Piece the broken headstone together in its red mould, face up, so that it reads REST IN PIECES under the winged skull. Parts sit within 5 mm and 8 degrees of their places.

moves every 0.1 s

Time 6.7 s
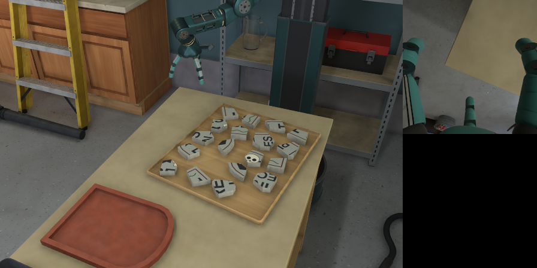C536 R488697636500600500456500410148t500416653i573542653m427542653e539625646

hold
R502500491499496501500
R506499478499489503500
R513499462499481504500
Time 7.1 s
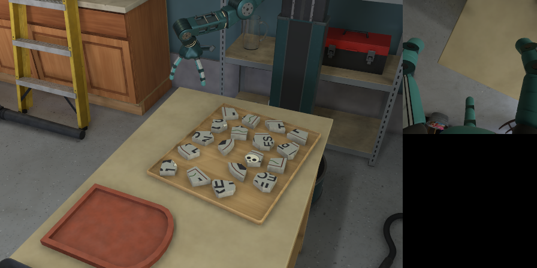C536 R490697630498600499465498406148t500416653i573542653m427542653e542627645

R522498449498474504500
R530498442498471504500
R536499441499470504500
R542499445500471502500
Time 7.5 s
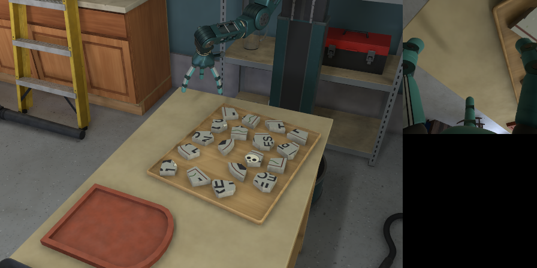C536 R502697606493600495507496400148t500416653i573542653m427542653e555635636

R546499450501472500500
R551500454501473499500
R555502457502474499500
R558502462503475498500
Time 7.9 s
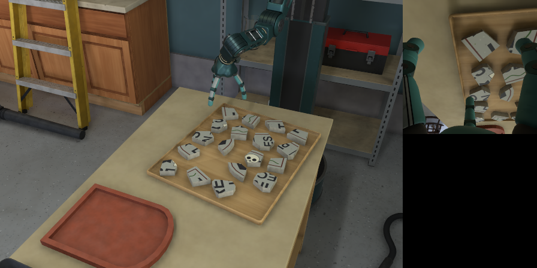C536 R524697587496600496544498410148t500416653i573542653m427542653e570639629

R560502465503476497500
R560502467503475497500
R561501467502474498500
R561500467501472499500
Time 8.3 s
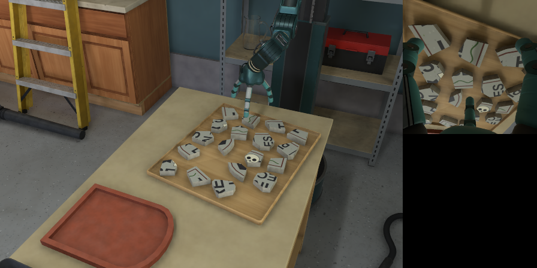C536 R550697573500600500574500432148t500416653i573542653m427542653e583641624

R561500468500472500500
R561501470500472500500
R561500472500472499500
R557500476500474499500
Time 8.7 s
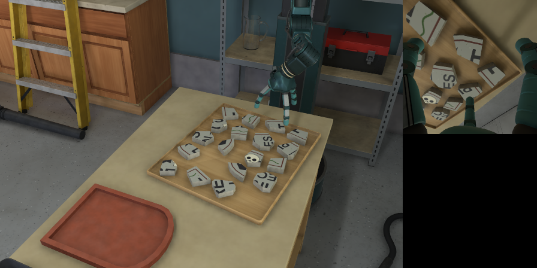C536 R576697561500600501595500468148t500416653i573542653m427542653e596641621

R550501481500478499500
R539503487499483500500
R528503491499488500500
R516503495500493499500
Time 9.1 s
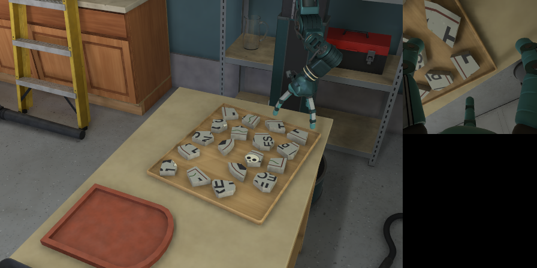C536 R591699556499600500599501490148t500416653i573542653m427542653e605641620

R506501498500497499500
hold
hold
hold
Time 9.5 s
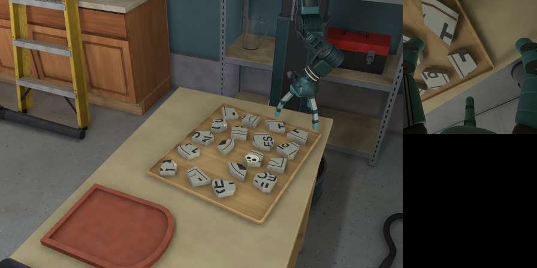C536 R591699555500600500600500491148t500416653i573542653m427542653e605641620

R500500500
hold
B500500497
B500500492
B500500485
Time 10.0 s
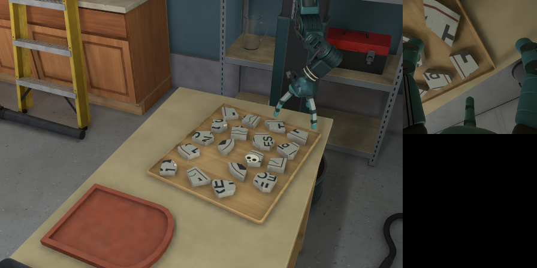C536 R590699556500600500599500490148t500416653i573542653m427542653e605641620

B500500478
R499500500 B500500473
B500500468
R499500500 B500500463
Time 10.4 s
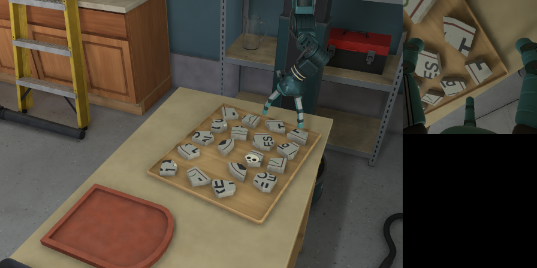C536 R578699558500600500598500482148t500416653i573542653m427542653e599641620

B500500457
B500500452
B500500447
R499500501 B500500442
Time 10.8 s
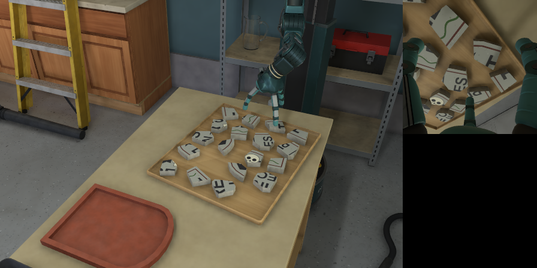C536 R559699564500600500595500468148t500416653i573542653m427542653e590641623

B500500438
B500500434
B500500431
B500500427
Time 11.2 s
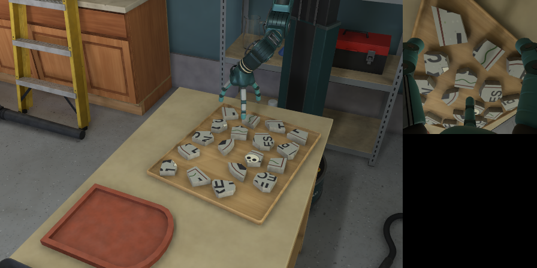C536 R535699577500600500587500450148t500416653i573542653m427542653e577641628

B500500423
B500500420
B500500418
B500500415
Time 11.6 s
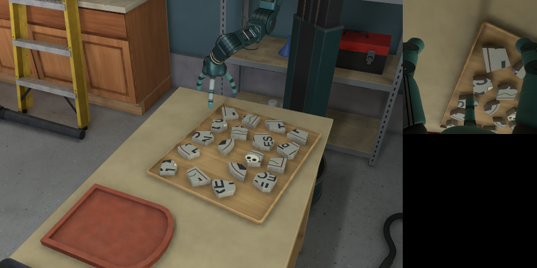C536 R510699598500600500573500431148t500416653i573542653m427542653e563641638

B500500414
B500500412
B500500411
R500499501 B500500410
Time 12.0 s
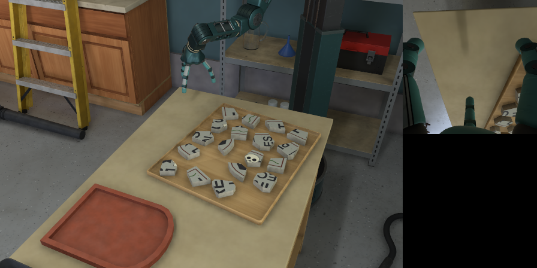C536 R489699627500600500553500415148t500416653i573542653m427542653e551641652

B500500410
B500500410
R500500500 B500500411
B500500412
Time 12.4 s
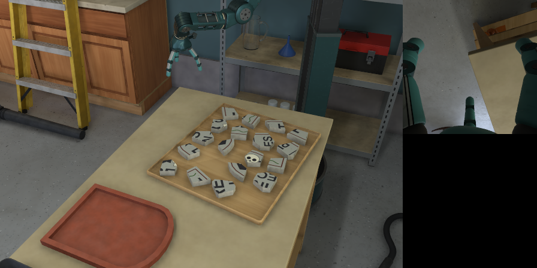C536 R477699661500600500529500404148t500416653i573542653m427542653e542641669

B500500414
B500500416
B500500417
B500500420
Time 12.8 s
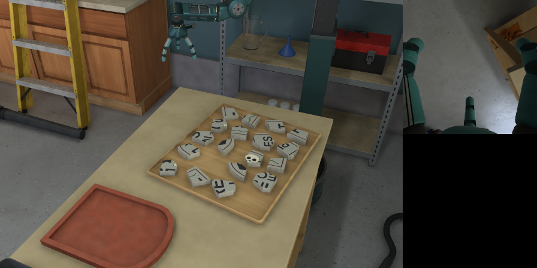C536 R473699695500600500505500400148t500416653i573542653m427542653e539641687

B500500422
B500500426
B500500429
B500500433
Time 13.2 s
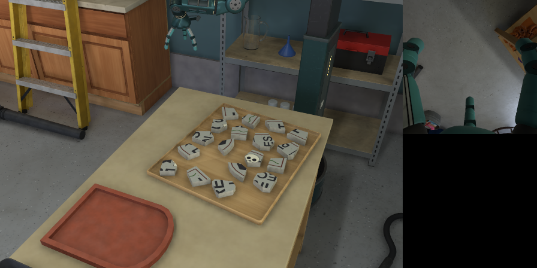C536 R477699724500600500483500401148t500416653i573542653m427542653e539641703

R500500499 B500500438
B500500442
B500500447
B500500451
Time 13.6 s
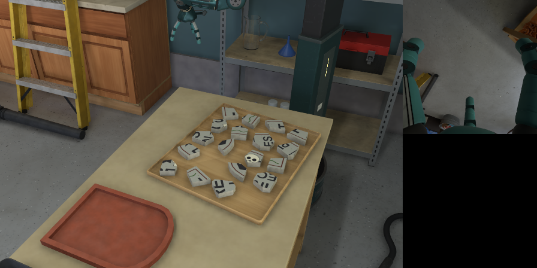C536 R484699746500600500467500406148t500416653i573542653m427542653e542641715

B500500456
B500500461
B500500467
B500500473
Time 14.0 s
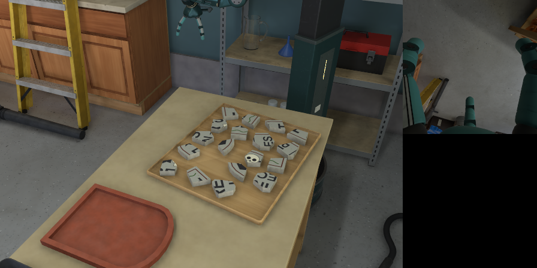C536 R490699759500600500457500410148t500416653i573542653m427542653e545641723

R499500499 B500500479
B500500485
R499500499 B500500490
hold
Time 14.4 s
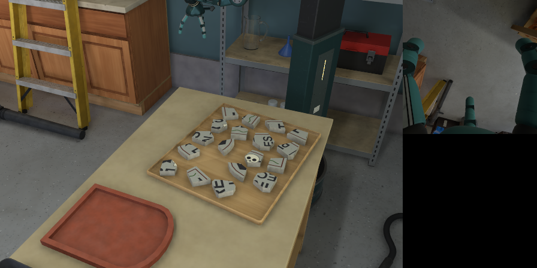C536 R493699764500600500453500412148t500416653i573542653m427542653e546640726

hold
hold
hold
B503500502
B508500507
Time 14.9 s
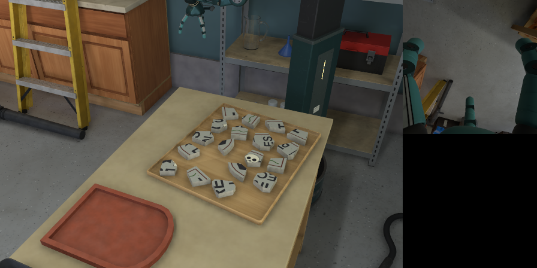C536 R492699764500600500454500411148t500416653i573542653m427542653e546640726

B514500513
B520500519
B526501524
R498501500 B532501530
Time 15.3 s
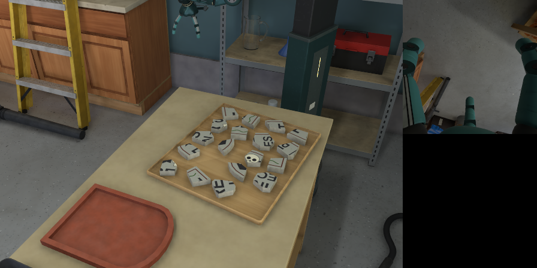C536 R482699763500600500459500409148t500416653i573542653m427542653e539641729

B538501534
B543501538
B548502544
B552502548
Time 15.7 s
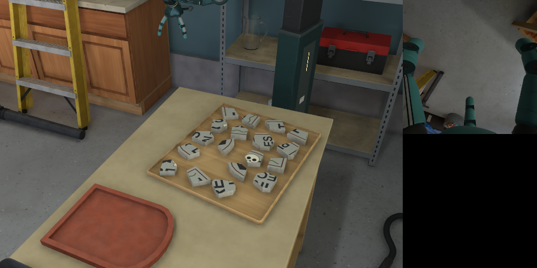C536 R462699761500600500470500405148t500416653i573542653m427542653e523640733

B556503551
B560503554
B563503557
B567504559
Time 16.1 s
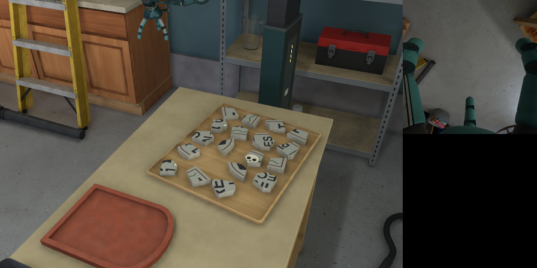C536 R434699754500600500486500401148t500416653i573542653m427542653e501640736

B570504564
R499501499 B572505565
B574505566
B576505568
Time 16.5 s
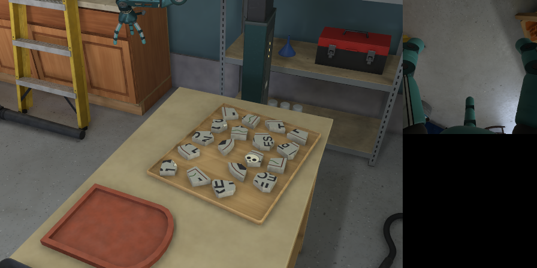C536 R403699739500600500505500400148t500416653i573542653m427542653e472640735

B576505567
B576505568
B576505568
B575505568
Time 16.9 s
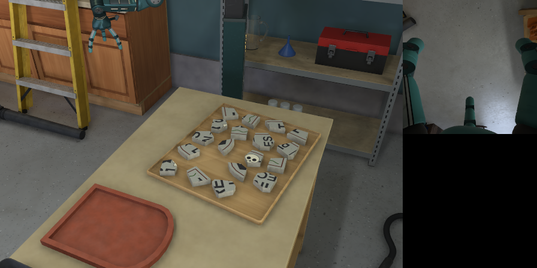C536 R375699718500600500525500403148t500416653i573542653m427542653e443640728

B574505567
B574505565
B572505563
B569505561
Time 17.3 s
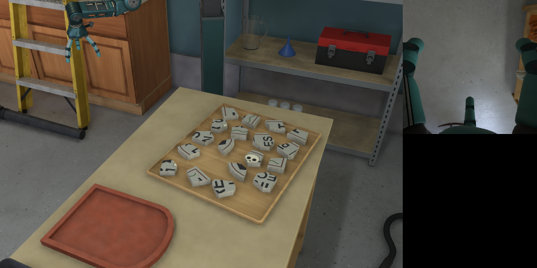C536 R352699693500600500544500410148t500416653i573542653m427542653e417640716

B566505559
B563504555
B559504551
R501499500 B555503548
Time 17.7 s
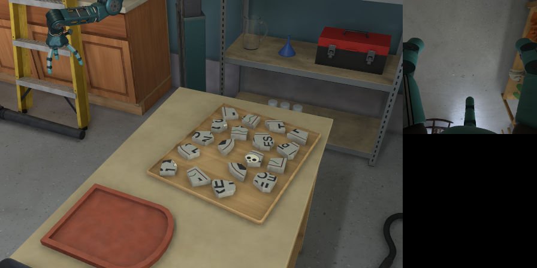C536 R337699668500600500558500419148t500416653i573542653m427542653e397640701

B550503543
B546503539
B541502535
B535502528
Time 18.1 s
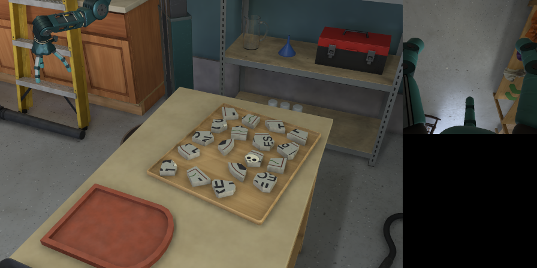C536 R329699648500600500568500426148t500416653i573542653m427542653e384640688

R501499501 B530501523
B525501517
R500499502 B519501512
B513501508
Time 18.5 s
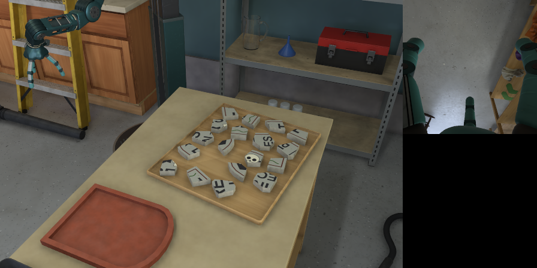C536 R324699639500600500572500430148t500416653i573542653m427542653e377640680

B506501504
B503501503
B505501506
B511501512
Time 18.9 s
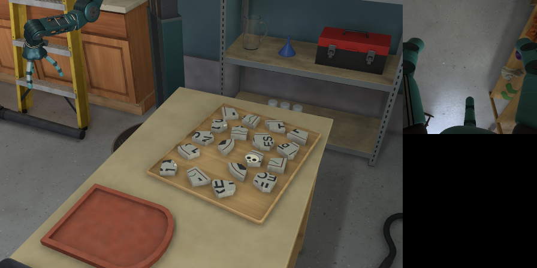C536 R324698637500600500573500431148t500416653i573542653m427542653e375640679

B517501515
B523501517
B528501520
R499501499 B534501523
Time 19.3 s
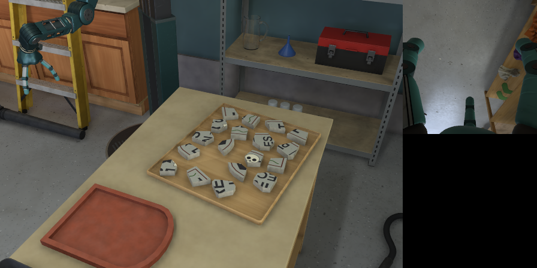C536 R322699625500600500578500437148t500416653i573542653m427542653e371640671

B539501527
B544501532
R500501499 B549501537
B554501541
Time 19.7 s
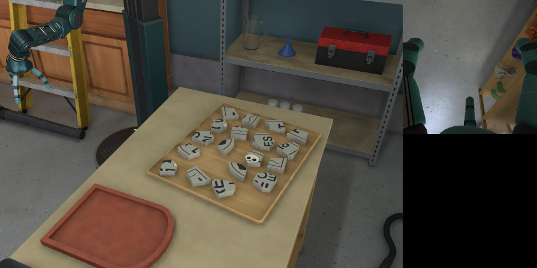C536 R318699605500600500584500446148t500416653i573542653m427542653e362640657

B557502546
B561502551
B564503554
B568503557
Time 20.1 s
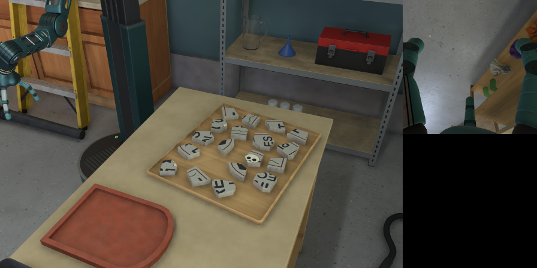C536 R317699576500600500592500460148t500416653i573542653m427542653e352640635

B570503560
B572503562
B573504565
B575504567
